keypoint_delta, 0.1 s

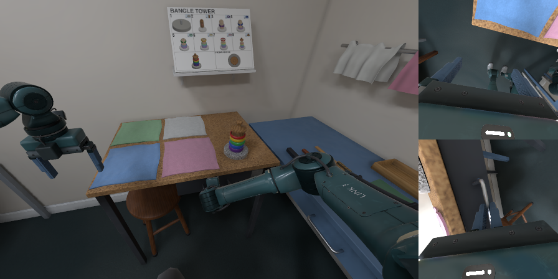R 37 579 451, 16 67 73, 15 71 -69, 10. L -376 325 315, 0 100 0, 98 0 21, 110. Base. Head -12 35. Camera 1306, 0 57 82, 100 0 0

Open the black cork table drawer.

R501500494501503497499497503 L500500500 B500500500 E500501
